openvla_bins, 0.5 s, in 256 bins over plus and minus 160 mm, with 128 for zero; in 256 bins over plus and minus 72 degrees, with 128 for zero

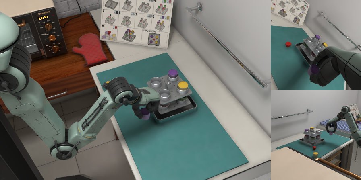R 39 87 1186, 5 70 72, 74 -51 44, 32, tips 19 31 149, 31 82 150, 8 81 150, -13 50 68. Camera 1866, -6 -69 -72

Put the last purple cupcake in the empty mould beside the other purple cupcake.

151 40 161 127 123 122 35 128 129 128 128 128 128 128 127 128 128 130 127
